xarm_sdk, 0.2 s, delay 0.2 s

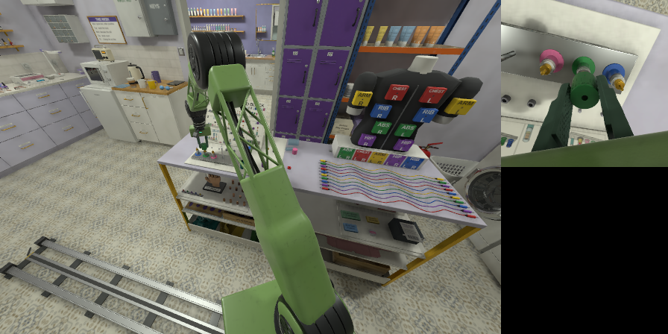R 921 213 936, 0 0 -100, 7 100 0, 31. Base. Head -16 40. Camera 22 172 1495, 74 -21 -64, -27 -96 0
arm.set_servo_cartesian([920.8, 212.6, 935.9, 180.0, 0.0, 175.8])
arm.set_gripper_position(255)
base.move(0.0, 0.0, 0.0)
head.move(-15.6, 39.9)

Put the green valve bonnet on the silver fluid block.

arm.set_servo_cartesian([920.8, 212.9, 917.7, 180.0, 0.0, 175.8])
arm.set_gripper_position(230)
base.move(0.0, 0.1, 0.0)
head.move(-15.7, 39.9)
